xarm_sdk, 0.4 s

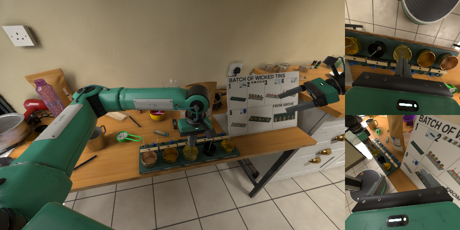R 697 -265 233, 3 77 -64, 100 -4 0, 100. L 495 61 95, 0 0 -100, -49 87 0, 1. Base. Head 18 38. Camera 138 25 518, 75 24 -62, 31 -95 0
right.set_servo_cartesian([696.9, -264.6, 232.9, -179.6, -50.3, 87.3])
right.set_gripper_position(773)
left.set_servo_cartesian([494.9, 60.6, 94.9, 179.9, -0.2, -150.4])
left.set_gripper_position(8)
base.move(0.0, 0.0, 0.0)
head.move(17.9, 37.9)

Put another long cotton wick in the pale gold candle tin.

right.set_servo_cartesian([697.1, -264.5, 232.8, -179.6, -50.3, 87.3])
left.set_servo_cartesian([493.6, 60.2, 90.3, 179.9, -0.2, -150.4])
left.set_gripper_position(0)
head.move(17.8, 38.0)
